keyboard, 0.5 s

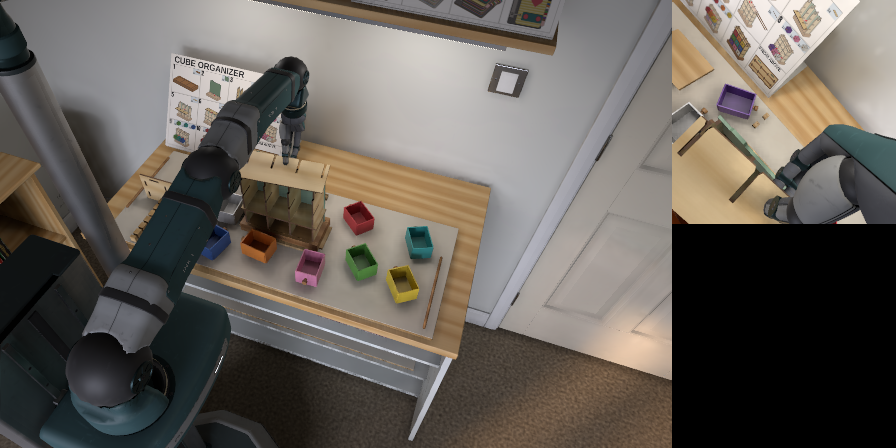R -101 846 931, -14 83 -55, 21 56 80, 3, tips 15 38 124, 21 57 126, 4 56 126. Base. Camera 1108, 2 76 65, 100 -3 0

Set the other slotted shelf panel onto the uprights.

> a1 f5 s2 z27 thumb 1 -22 1 index 0 21 1 middle 0 21 2
